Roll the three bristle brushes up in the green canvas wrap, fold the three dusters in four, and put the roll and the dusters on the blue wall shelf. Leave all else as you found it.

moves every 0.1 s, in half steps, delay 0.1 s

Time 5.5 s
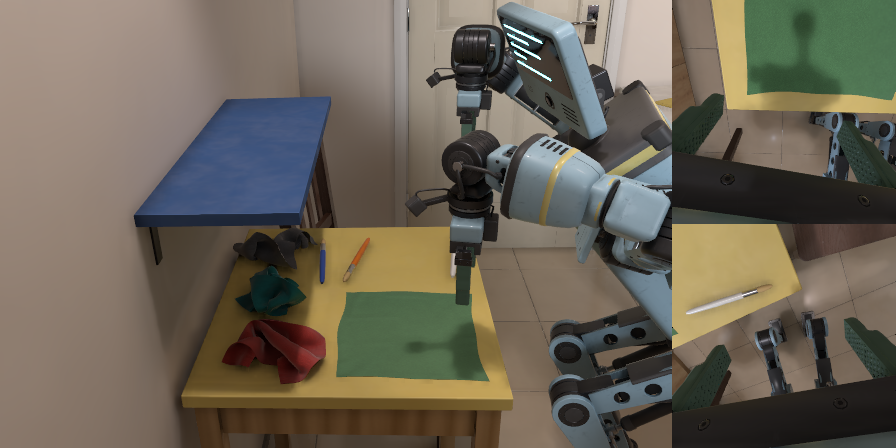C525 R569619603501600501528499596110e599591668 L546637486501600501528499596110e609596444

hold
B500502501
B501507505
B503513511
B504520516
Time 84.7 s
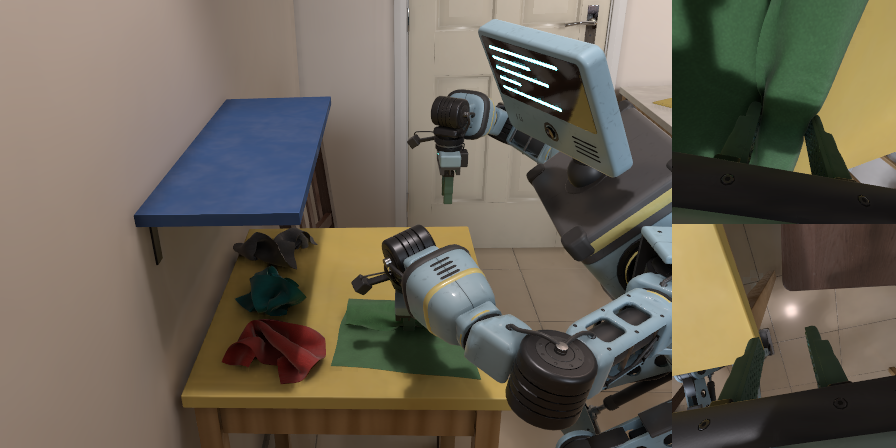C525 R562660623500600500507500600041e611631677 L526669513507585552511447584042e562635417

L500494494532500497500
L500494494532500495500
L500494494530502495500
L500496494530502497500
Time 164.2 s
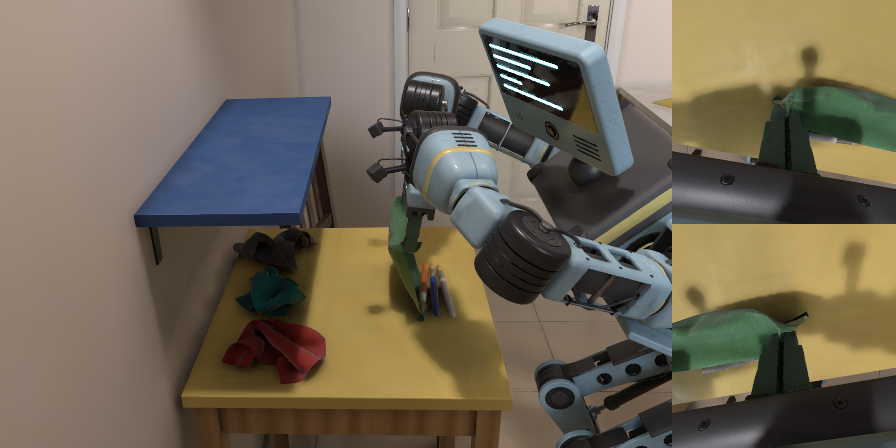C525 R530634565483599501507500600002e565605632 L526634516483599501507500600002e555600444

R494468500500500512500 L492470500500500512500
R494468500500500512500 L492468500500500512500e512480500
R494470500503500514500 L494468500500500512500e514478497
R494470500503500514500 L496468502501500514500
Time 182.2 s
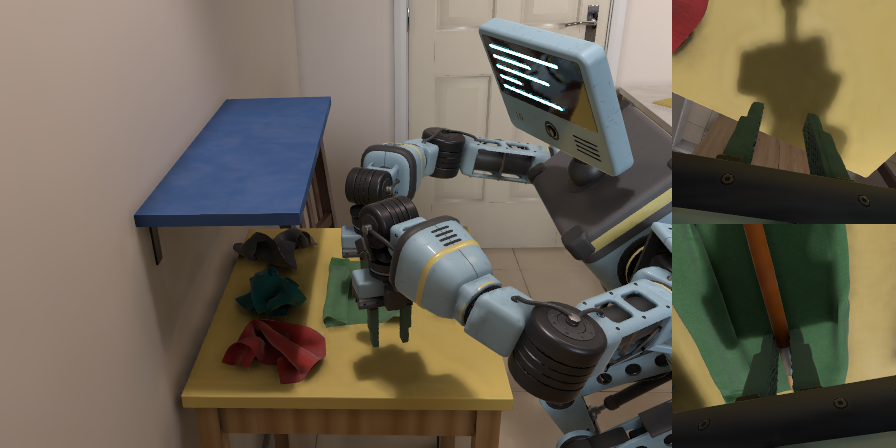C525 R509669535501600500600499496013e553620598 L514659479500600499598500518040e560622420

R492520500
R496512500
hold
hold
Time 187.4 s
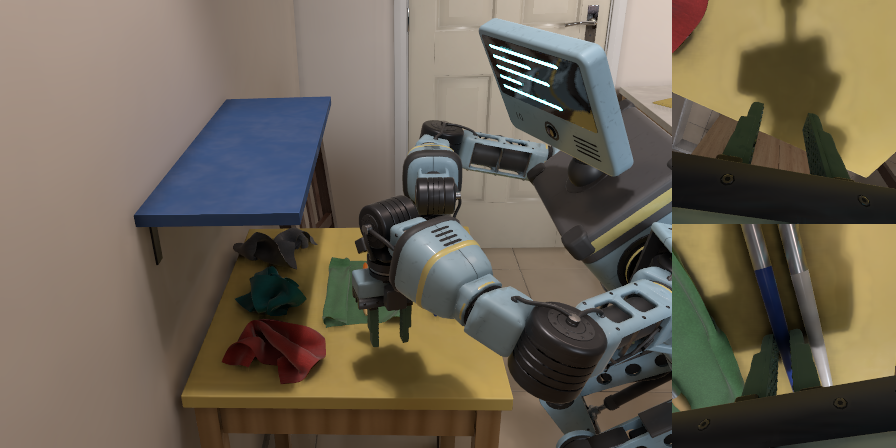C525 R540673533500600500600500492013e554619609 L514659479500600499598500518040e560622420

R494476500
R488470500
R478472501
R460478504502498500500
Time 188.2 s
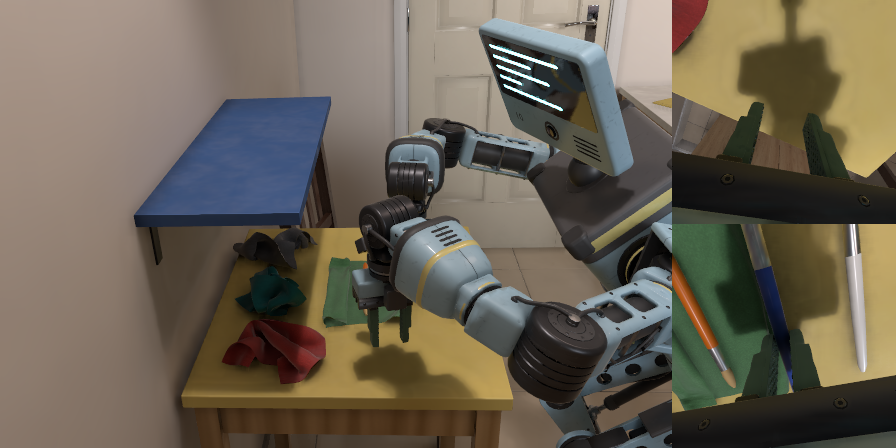C525 R524666534501600500600499495013e554617605 L514659479500600499598500518040e560622420

R438516504500498502500e497504478
R454522502e497510484
R472524501
R486524503
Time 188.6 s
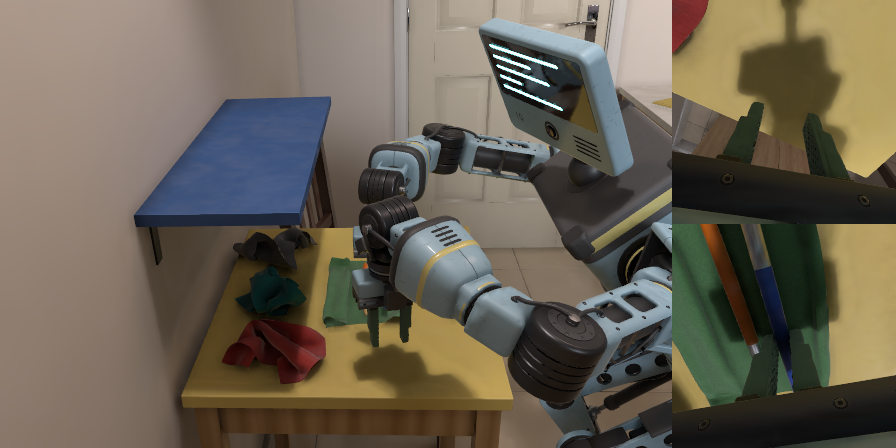C525 R514670535500600500600500496013e553620601 L514659479500600499598500518040e560622420

R492520500
R496512500
hold
hold
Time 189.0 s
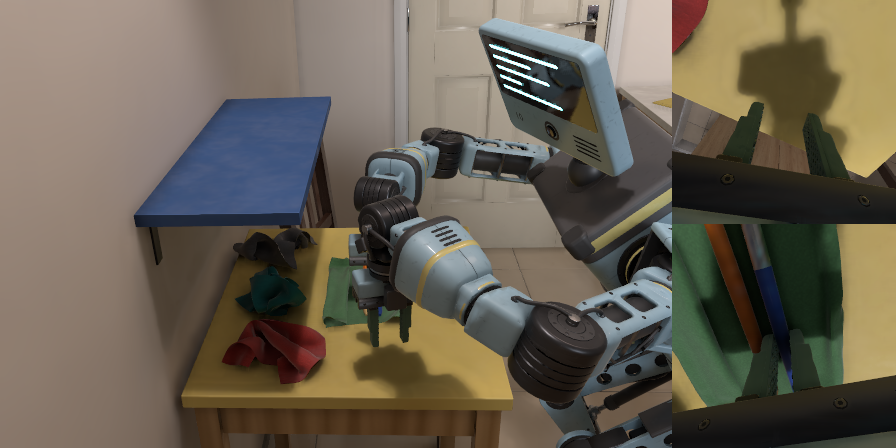C525 R513673535500600500600500496013e553621601 L514659479500600499598500518040e560622420

R502500500
R502500500500500500506
R500500500
hold
hold
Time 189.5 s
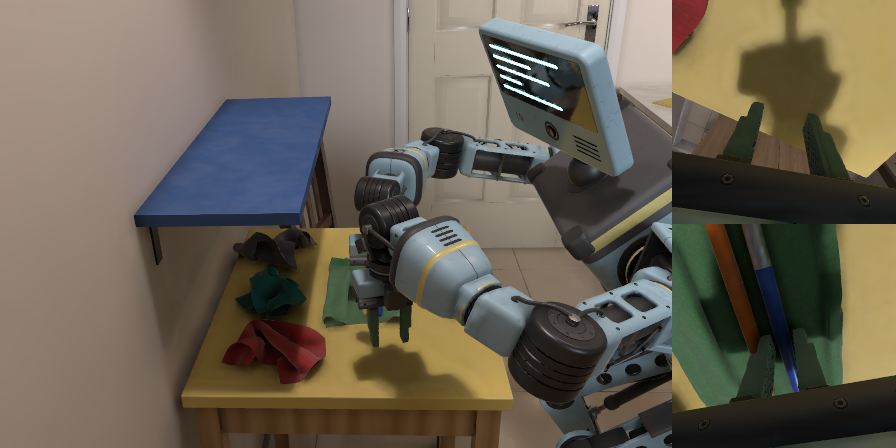C525 R513673535500600500600500496019e553621601 L514659479500600499598500518040e560622420

hold
R500484500
R502470500
R510466500500498500500
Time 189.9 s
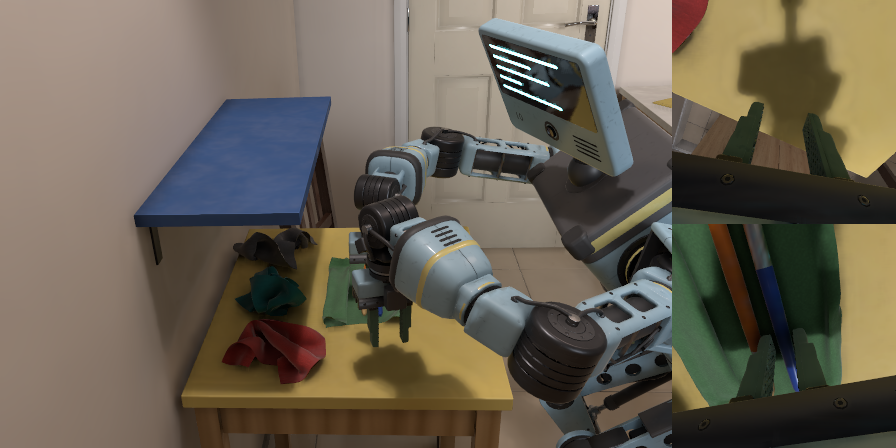C525 R513669535500600500600500496019e553620601 L514659479500600499598500518040e560622420

R524470501500498500504
R554476504500498500500
R580482505500498500503
R590492506500498500500
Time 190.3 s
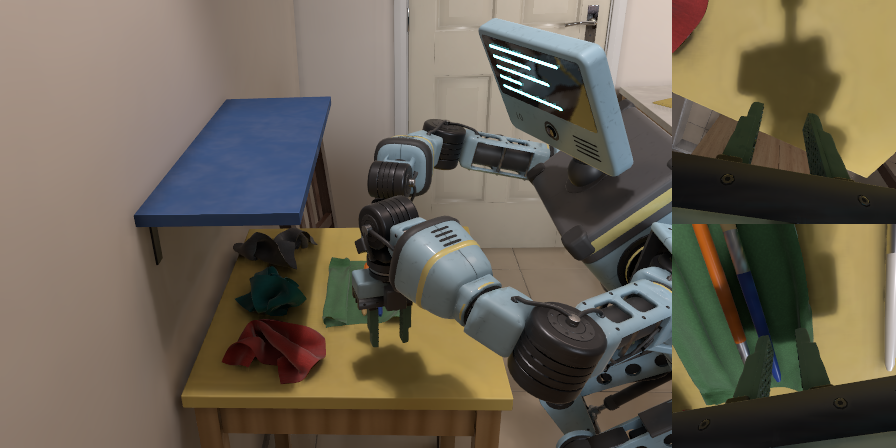C525 R524664536499600500600501497026e554616606 L514659479500600499598500518040e560622420

R586500507500498498500
R582508507500498498500
R576516507500498500500
R558528508500498500500e503502516
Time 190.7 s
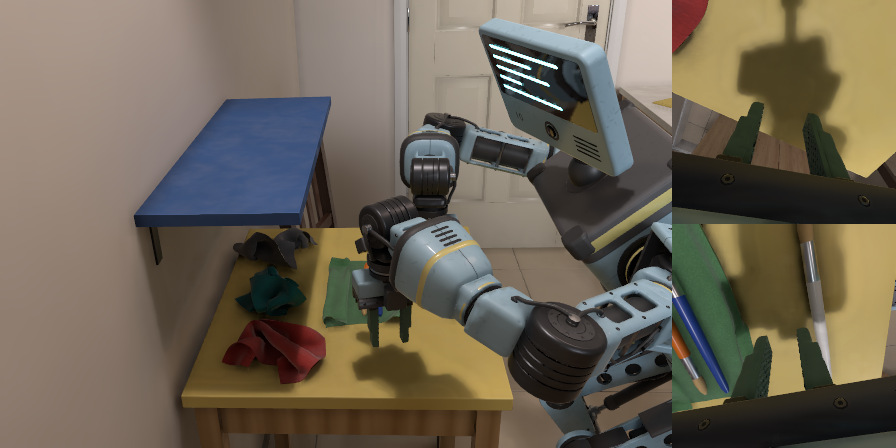C525 R542666537499600500600501499026e555616613 L514659479500600499598500518040e560622420

R538536504500498498503
R518534501
R506526500
R500514500
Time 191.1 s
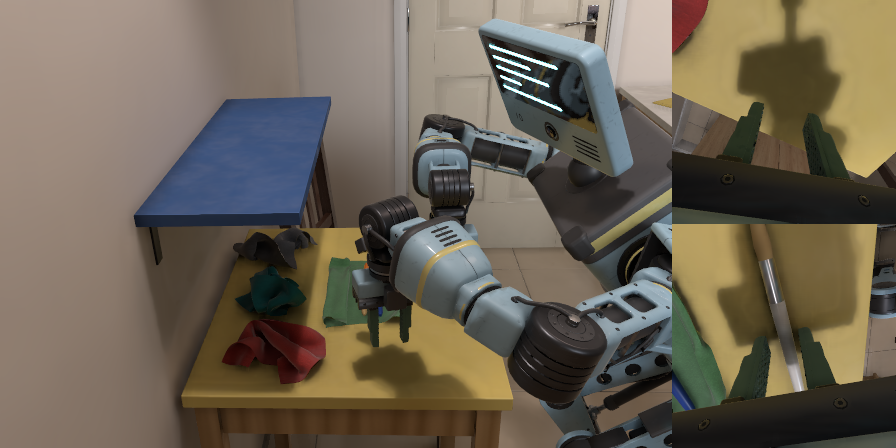C525 R547672538500600500600500500029e555618614 L514659479500600499598500518040e560622420

R500504500
hold
R500500500
hold
hold
R500500500500500500497
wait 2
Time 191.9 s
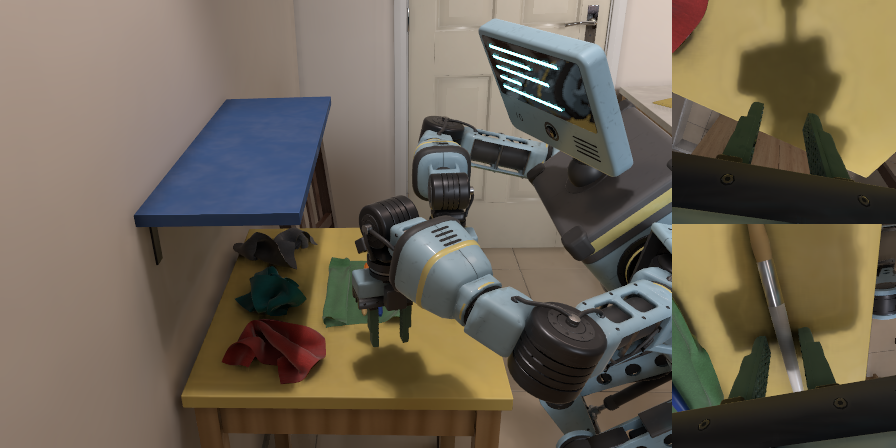C525 R547673538500600500600500500026e555618614 L514659479500600499598500518040e560622420

R500500500500500500497
hold
R500500500500500500497
hold
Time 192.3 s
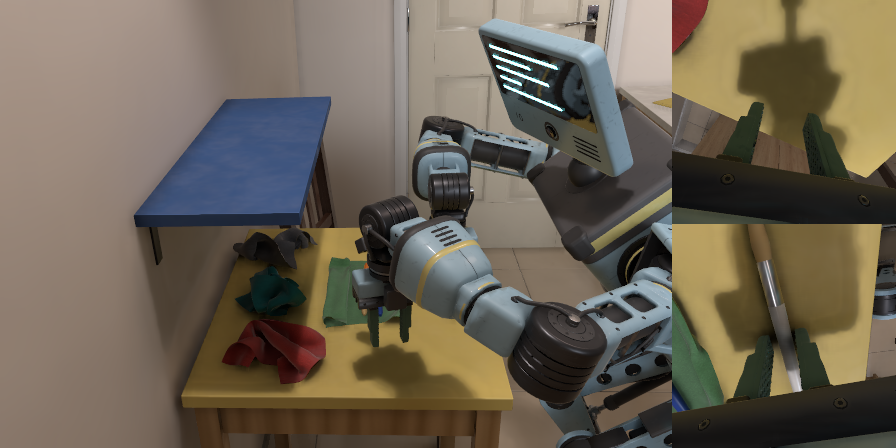C525 R547673538500600500600500500023e555618614 L514659479500600499598500518040e560622420

R500500500500500500497
hold
R500500500500500500497
hold
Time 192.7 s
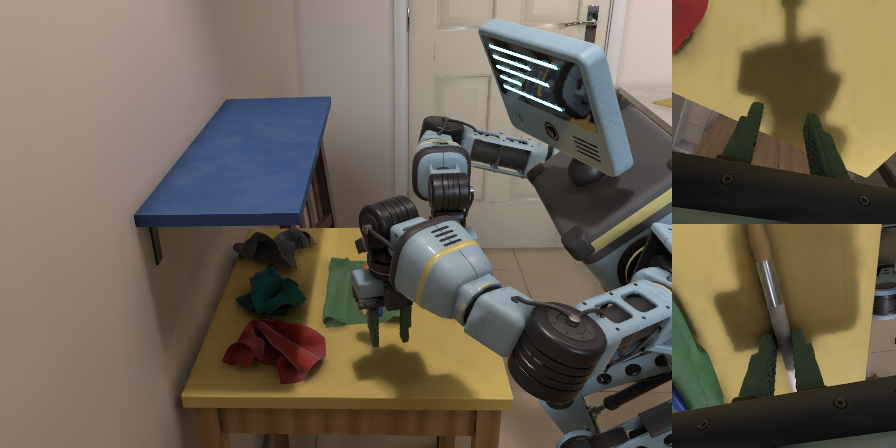C525 R547673538500600500600500500017e555618614 L514659479500600499598500518040e560622420

R500500500500500500497
hold
R500500500500500500497
R500500500500500500497
hold
R500500500500500500497
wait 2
R498488500
R494476502
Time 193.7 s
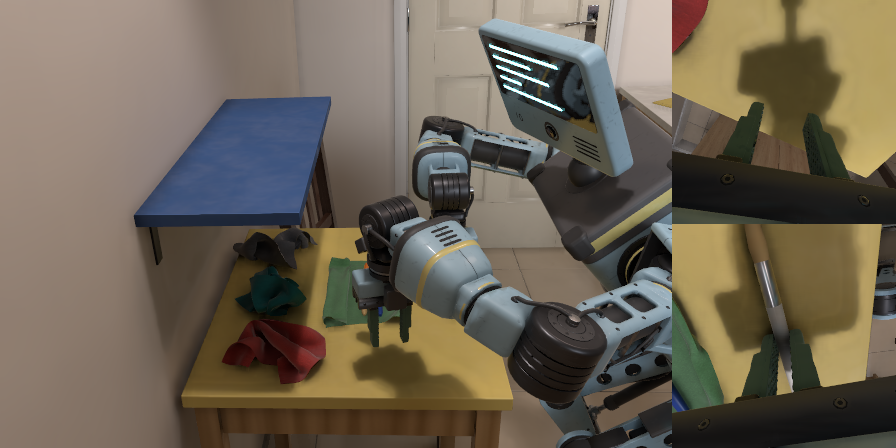C525 R547673538500600500600500500013e555618614 L514659479500600499598500518040e560622420

R488470502500502500500
R478472505
R460478508
R442486510500502500500
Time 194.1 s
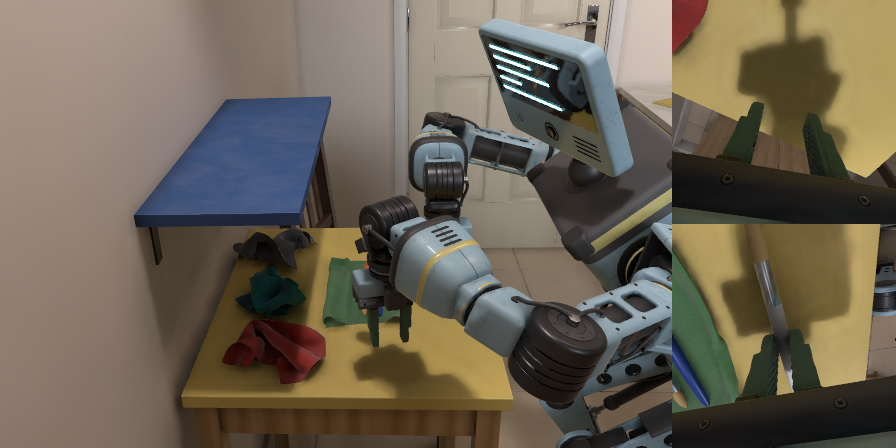C525 R543667539500600500600500499013e556616614 L514659479500600499598500518040e560622420

R434494511
R434500511500504500500
R436508511
R438514510
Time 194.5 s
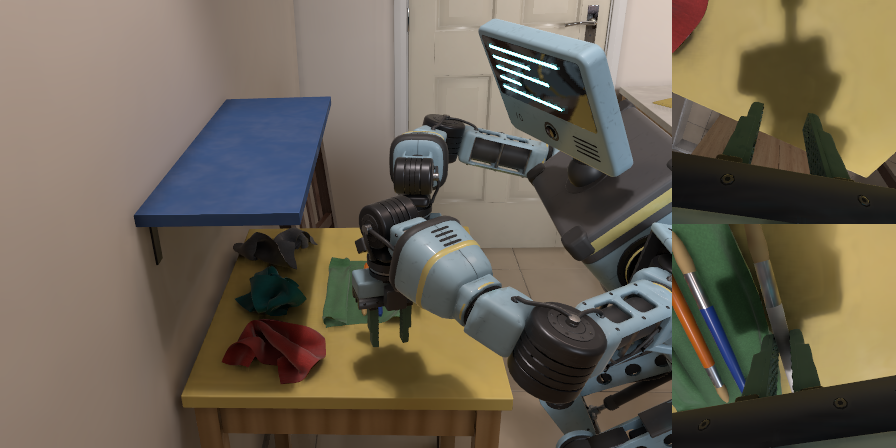C525 R528666541501600500600499497013e555618613 L514659479500600499598500518040e560622420

R452522506500502502500
R470526503
R486524501
R494520500
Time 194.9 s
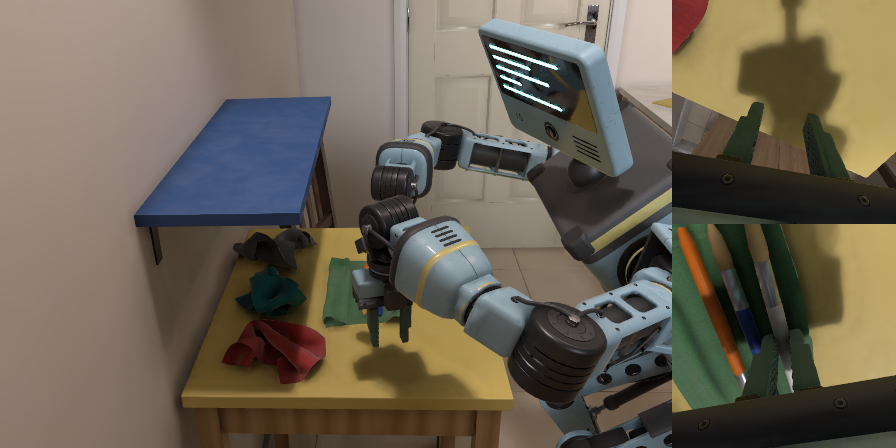C525 R521671542500600500600500496013e554620611 L514659479500600499598500518040e560622420

R498512500
hold
hold
R500500500500500500506
hold
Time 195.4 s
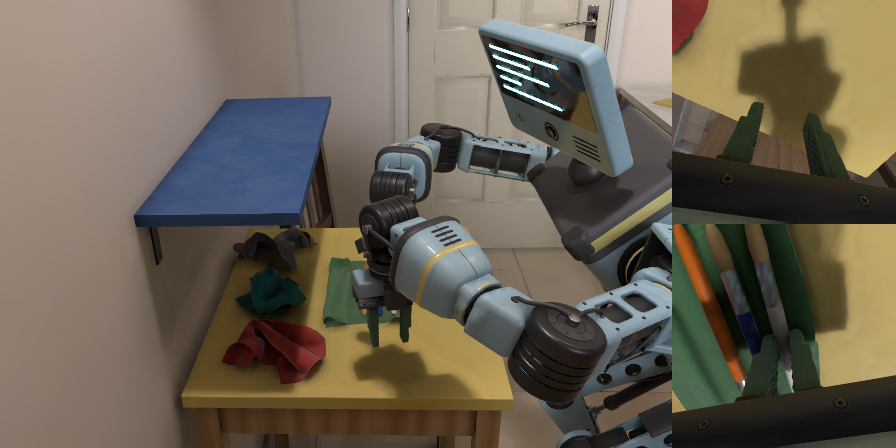C525 R520673542500600500600500496013e554622611 L514659479500600499598500518040e560622420

hold
hold
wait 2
R500484500e502484496
R500468500500498500500
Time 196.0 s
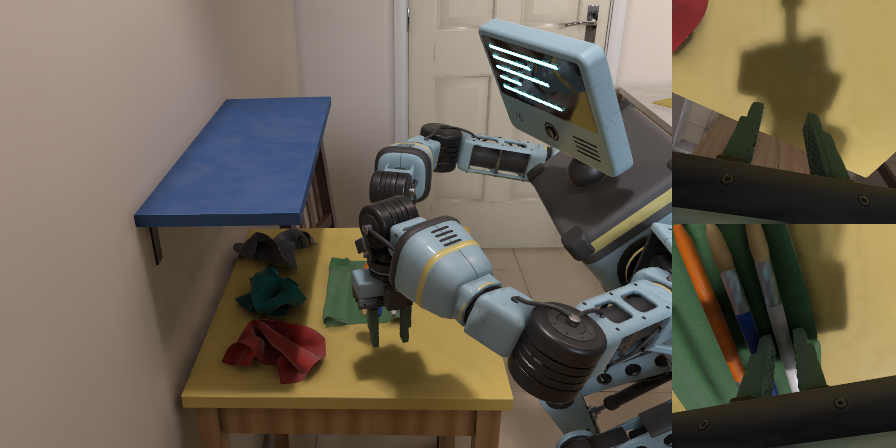C525 R520672542500600500600500496019e554620611 L514659479500600499598500518040e560622420

R500458504500490500500
R498460512500482500504
R493462526500474500500
R491466536500468500505
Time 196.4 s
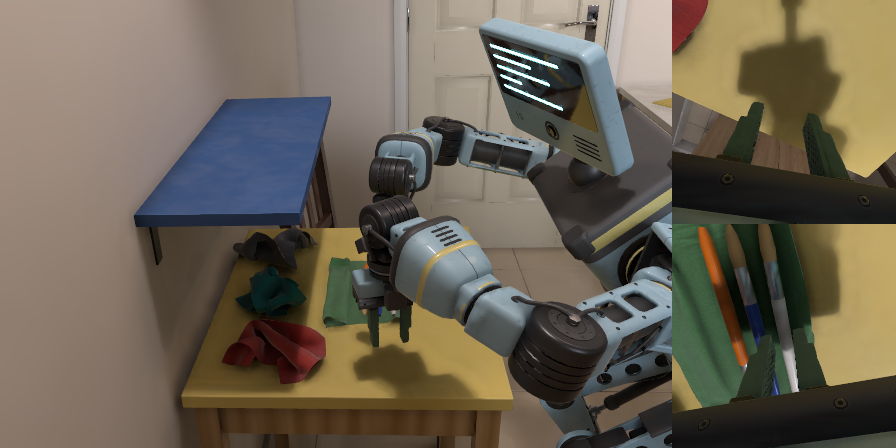C525 R520665543500600500600500503020e555617612 L514659479500600499598500518040e561622420

R492474540502466500500
R492482538502466502500
R489488536502466502500
R489490532502466504504
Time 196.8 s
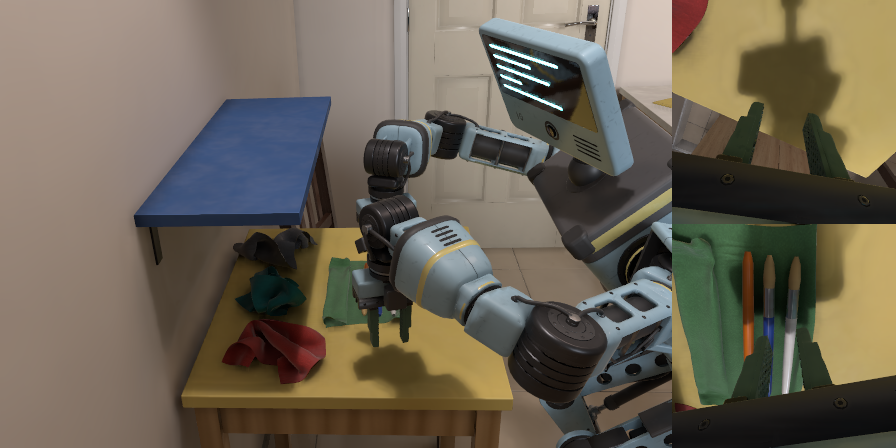C525 R518659552499600500595501530025e557616618 L514659479500600499598500518040e561622420

R489490530504466506500
R491490530504466506500
R491490530504466504500
R491492530504466506504
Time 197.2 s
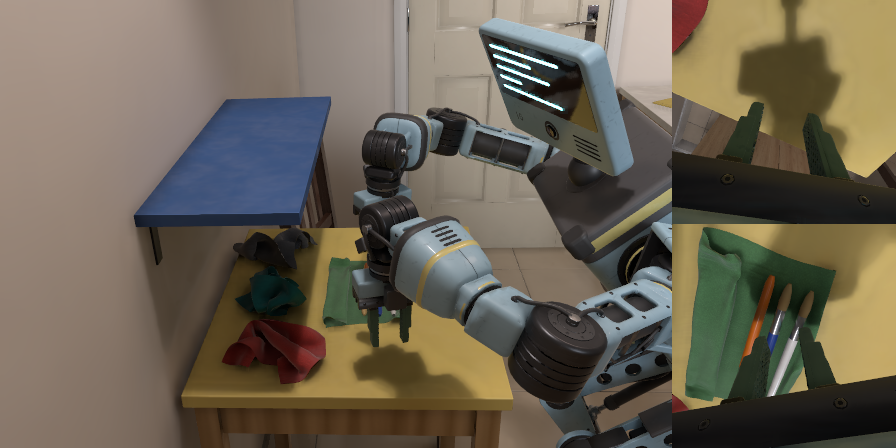C525 R516657558496600502586503551029e558615622 L514659479500600499598500518040e561622420

R491494528504466506500
R491494526504468506500
R489494526504468504500
R489494526504466504503
